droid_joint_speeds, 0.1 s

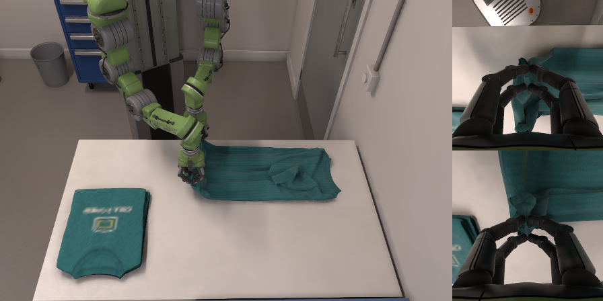R joints -10 -8 55 67 117 152 69, 493 -125 105, 0 0 -100, 54 84 0, 0, tips 18 -9 144, 18 7 144, -18 7 143, -18 -8 143. L joints -41 -38 76 75 121 147 39, 325 -14 106, 0 0 -100, 54 84 0, 0, tips 19 9 145, 18 -5 143, -18 -8 144, -18 8 143. Torso joints 732. Base. Camera 1350 -548 1336, -55 37 -75, 53 85 3

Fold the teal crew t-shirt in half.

[-0.02, 0.03, 0.08, -0.08, -0.06, 0.07, -0.04, 1.00, 0.000, 0.000, 0.000, 0.000, 0.000, 0.000, 0.000, 0.000, 0.000, 0.000, 0.000, 0.000, 0.05, -0.02, 0.08, -0.04, -0.03, 0.04, -0.08, 1.00, 0.000, 0.000, 0.000, 0.000, 0.000, 0.000, 0.000, 0.000, 0.000, 0.000, 0.000, 0.000, 0.000, 0.000, 0.000, 0.00]
